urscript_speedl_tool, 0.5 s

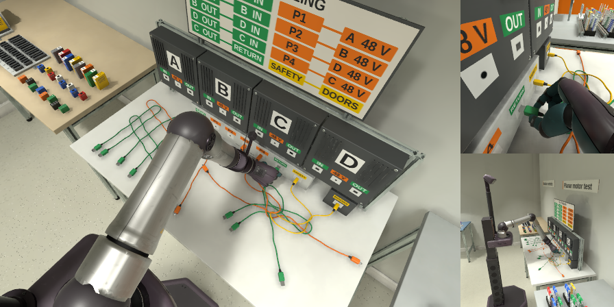R 195 910 537, 41 80 44, 79 -7 -61, 1, tips 15 38 123, 15 64 125, 6 45 63, -10 43 56, -22 42 51. Base. Camera 1760, 2 83 56, 100 -3 0

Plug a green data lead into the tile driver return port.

speedl(in_tool([0.001, 0.000, 0.000, 0.00, 0.00, 0.00]), a=5)
rq_move(255)
set_thumb([-0.003, 0.000, 0.000])
set_index([0.000, 0.000, 0.000])
set_middle([0.000, 0.000, 0.000])
set_ring([0.000, 0.000, 0.000])
set_little([0.000, 0.000, 0.000])
set_base([0.000, 0.000, 0.000])
